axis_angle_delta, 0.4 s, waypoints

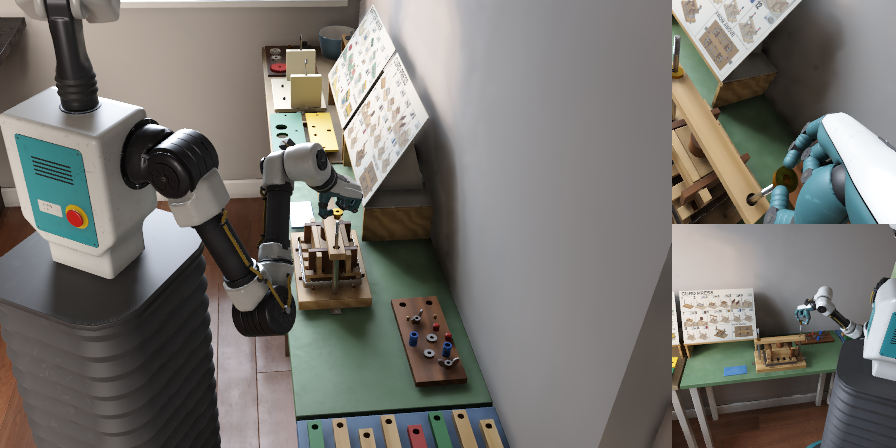R 388 -322 259, 8 8 -99, 86 -51 3, 10, tips 18 29 107, 18 64 108, 6 45 63, -10 43 56, -22 42 51. Base. Camera -898 -841 1195, 76 31 -57, 40 -92 3

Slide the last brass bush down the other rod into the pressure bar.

position: 0.0 0.0 -0.7; rotation: -0.76 0.65 0.01 1.0; gripper: 0.0; thumb: 0.0 0.5 -0.3; index: 0.1 -0.7 -0.3; middle: 0.0 0.0 0.0; ring: 0.0 0.0 0.0; little: 0.1 -0.1 0.1
base: 0.0 0.0 0.0
